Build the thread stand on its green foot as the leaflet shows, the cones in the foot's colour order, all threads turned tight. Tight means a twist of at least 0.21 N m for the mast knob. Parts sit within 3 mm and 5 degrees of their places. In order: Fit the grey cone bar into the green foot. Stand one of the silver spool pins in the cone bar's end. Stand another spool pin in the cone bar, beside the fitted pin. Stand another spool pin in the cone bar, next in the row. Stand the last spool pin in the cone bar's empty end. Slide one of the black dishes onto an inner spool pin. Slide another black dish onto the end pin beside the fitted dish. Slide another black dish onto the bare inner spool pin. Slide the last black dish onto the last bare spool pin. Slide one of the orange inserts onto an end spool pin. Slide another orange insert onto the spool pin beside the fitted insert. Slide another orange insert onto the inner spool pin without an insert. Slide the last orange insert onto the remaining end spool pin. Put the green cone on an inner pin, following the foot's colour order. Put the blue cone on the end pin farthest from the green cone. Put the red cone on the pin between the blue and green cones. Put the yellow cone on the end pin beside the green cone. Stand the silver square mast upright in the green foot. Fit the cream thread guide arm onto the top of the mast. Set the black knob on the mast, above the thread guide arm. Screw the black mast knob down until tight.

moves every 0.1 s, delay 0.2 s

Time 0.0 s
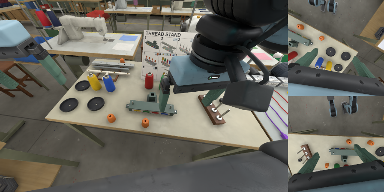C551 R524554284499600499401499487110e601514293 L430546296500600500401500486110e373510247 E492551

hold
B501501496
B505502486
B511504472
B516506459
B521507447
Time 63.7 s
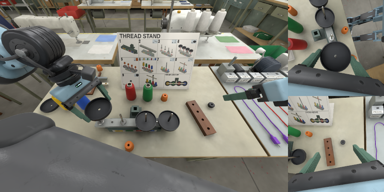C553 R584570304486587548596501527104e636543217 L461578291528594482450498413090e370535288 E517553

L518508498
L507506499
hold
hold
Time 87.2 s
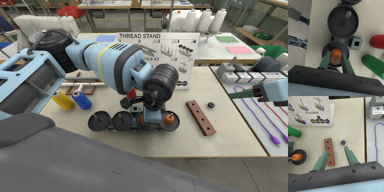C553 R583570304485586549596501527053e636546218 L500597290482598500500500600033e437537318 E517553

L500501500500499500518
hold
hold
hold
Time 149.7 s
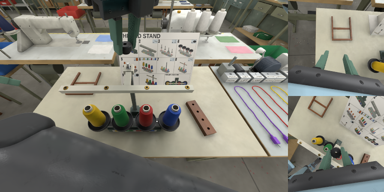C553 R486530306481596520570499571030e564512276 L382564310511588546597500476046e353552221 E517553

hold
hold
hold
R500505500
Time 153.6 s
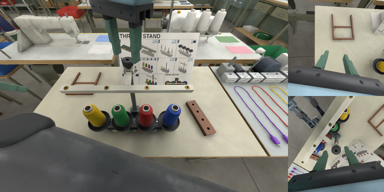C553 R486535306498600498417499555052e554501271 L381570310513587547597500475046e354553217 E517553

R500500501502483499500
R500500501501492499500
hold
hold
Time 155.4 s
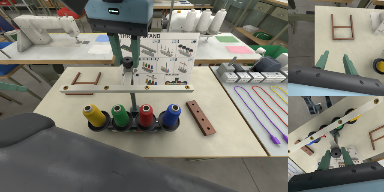C553 R487540306499600503403499526031e556501271 L381570310513587547597500475046e354553217 E517553

hold
R500500500500513500500
R500500500499535501500
R500500500499550501500
R500500500500554501500
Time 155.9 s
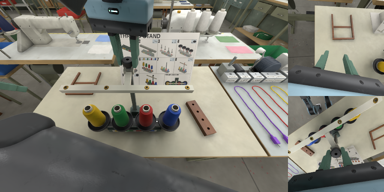C553 R487540306499600503408498540030e556500271 L381570310513587547597500475046e354553217 E517553

R499501499500555501500e498487492
R499501499499555501500
R500501499499554501500
R500501500499553501500e499496498
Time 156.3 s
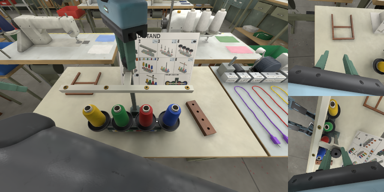C553 R487540306499600503457497590030e556496269 L381570310513587547597500475046e354553217 E517553

R500501500499551501500
R500501500499551501500e499501501
R500501499499550501500
R500501499499550501500e501504502
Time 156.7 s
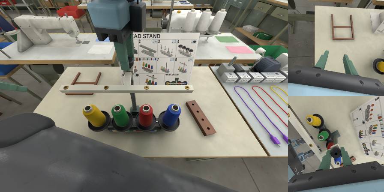C553 R487541307500600503535497594030e555493267 L381570310513587547597500475046e354553217 E517553

R500501499499551501500
R500501500500551502500e501503503
R499501500500551501500
R500501500499550501500e500501501
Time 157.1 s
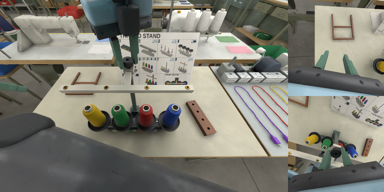C553 R487540306500600502590499544030e555493267 L381570310513587547597500475046e354553217 E517553

R500501500500550501500e501501501
R500501500500550501500e501500500
R500501500500550501500e500501500
R500501500500551501500e501503501
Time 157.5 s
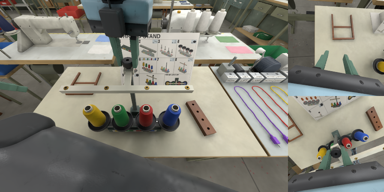C553 R487541306500600503595501469030e555494267 L381570310513587547597500475046e354553217 E517553

R500501501500551501500e501502501
R500501501499550501500
R500501500500550501500e500500500
R500501499500548501500
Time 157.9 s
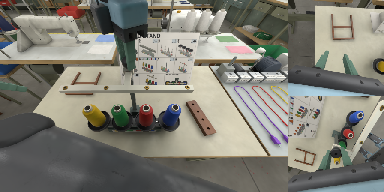C553 R487540306500600503548503412030e555494267 L381570310513587547597500475046e354553217 E517553

R500501500500532501500
hold
R500501500499502500500
hold
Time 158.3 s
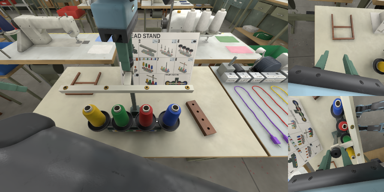C553 R487540306499600503485503401030e555493266 L381570310513587547597500475046e354553217 E517553

hold
R500501500500499500514
hold
hold
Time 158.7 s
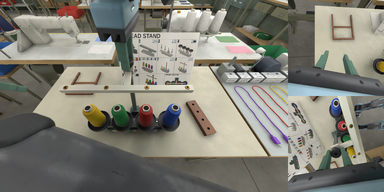C553 R487540306499600503483502402030e555493266 L381570310513587547597500475046e354553217 E517553

hold
R500499500500498500500
R500499500500480500500
R500500500500458499500
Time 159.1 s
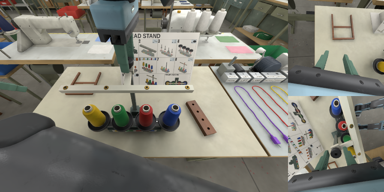C553 R487541306500600503484502401044e555493266 L381570310513587547597500475046e354553217 E517553

R500500500500448499500
R500500500500447499500
R500500500500445499500
R500500500501445499500
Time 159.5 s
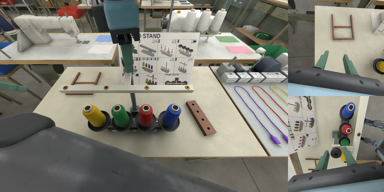C553 R487541306499600502534502406044e555496269 L381570310513587547597500475046e354553217 E517553

R500500501501446499500
R500500501500446499500
R500500500500445499500
R500500500500446499500
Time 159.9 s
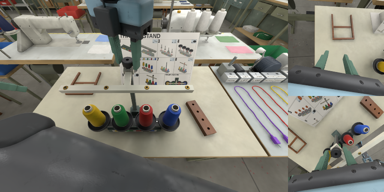C553 R487541306499600503592502461044e556501271 L381570310513587547597500475046e354553217 E517553

R501500500500447499500
R500501500500448499500e500500500
R500500500501447499500
R500499500501447499500e501500500
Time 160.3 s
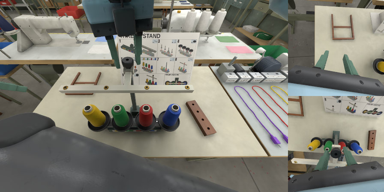C553 R487541306499600502592500540044e556506274 L381570310513587547597500475046e354553217 E517553

R500500500500447499500e500496498
R500500500500447499500
R500500500500449499500
R500501500500449499500e501498499
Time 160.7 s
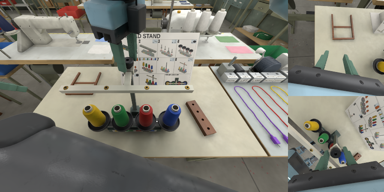C553 R487541306499600502535498594044e556504273 L381570310513587547597500475046e354553217 E517553

R500500500500447499500
R500499500501446499500
R500501500500447499500e501499499
R500500500500447499500
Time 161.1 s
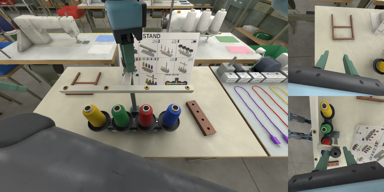C553 R487541306499600502459498591044e556505273 L381570310513587547597500475046e354553217 E517553

R500499500500449499500e499502501
R500500500500449499500e499497499
R500500500500449499500
R500500500501448499500e500502501
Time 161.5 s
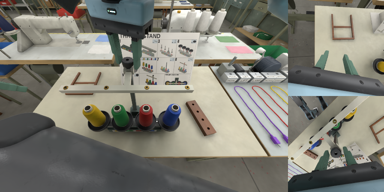C553 R487541306499600502406498534044e556506274 L381570310513587547597500475046e354553217 E517553

R500501500501456499500e500499500
R500500500500476499500
hold
hold
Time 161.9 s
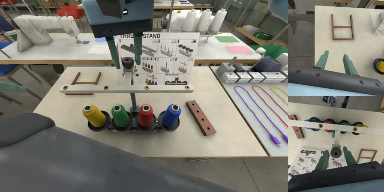C553 R487541306499600503407500462044e556505273 L381570310513587547597500475046e354553217 E517553

hold
R500500500500500500470
hold
hold
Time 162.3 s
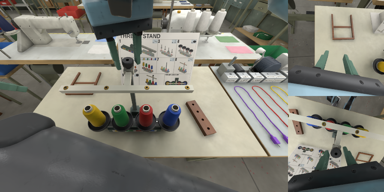C553 R487541306499600502410500457044e556505273 L381570310513587547597500475046e354553217 E517553

hold
R500500500500509500500
R500500500500532501500
R500500500500551501500
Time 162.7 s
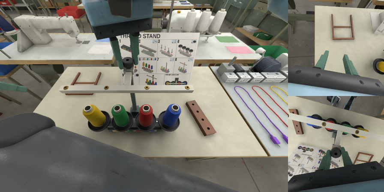C553 R487541306499600502410500457031e556505273 L381570310513587547597500475046e354553217 E517553

R500500500500558501500e501489494
R500500500500559501500
R500500500500559501500
R500500500500558501500e500487492
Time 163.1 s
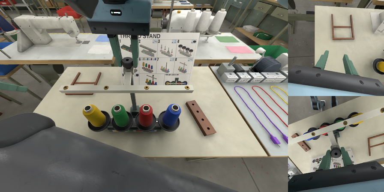C553 R487541306500600502402499520031e556502272 L381570310513587547597500475046e354553217 E517553

R500500499500558502500
R500500499500557501500
R499500500499554501500
R499500500499552501500
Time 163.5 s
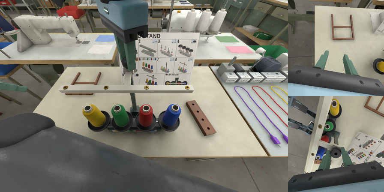C553 R487541306499600503453497588031e556497269 L381570310513587547597500475046e354553217 E517553

R500500499500551501500e500497498
R500500499500551501500e502502501
R500500500499551502500
R500500500499551502500e501501501
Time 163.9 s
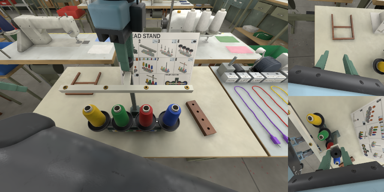C553 R487541306500600503531497595031e555494267 L381570310513587547597500475046e354553217 E517553

R500500500499550501500e501502501
R500500500499551501500e500500500
R499500499500551501500e500500500
R499500499500550501500e501501500
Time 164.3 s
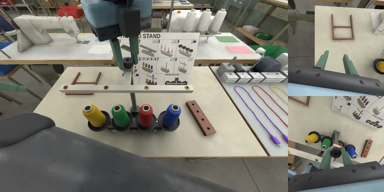C553 R487541306500600503588499547031e555494267 L381570310513587547597500475046e354553217 E517553

R500500500500551502500e501502501
R500500500499551502500e501501500
R500500500499551502500e501501501
R499500500500551501500
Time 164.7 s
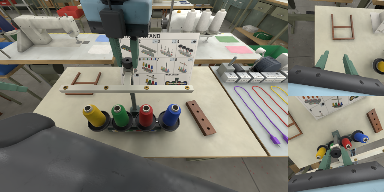C553 R487541306500600503596501473031e555494267 L381570310513587547597500475046e354553217 E517553

R500500500500551501500e500500500
R500500500500551501500
R500500500500551501500e501502502
R500500500500549501500
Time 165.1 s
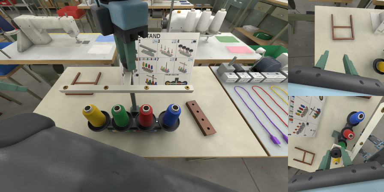C553 R487541306500600503550502414031e555494267 L381570310513587547597500475046e354553217 E517553

R500500500500532501500
hold
R500500500500502500500
hold
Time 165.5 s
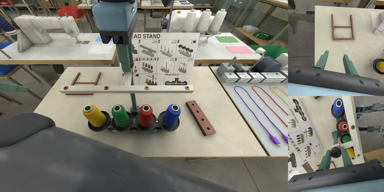C553 R487541306499600503487503401031e555493267 L381570310513587547597500475046e354553217 E517553

hold
R500500500500500500513
hold
hold
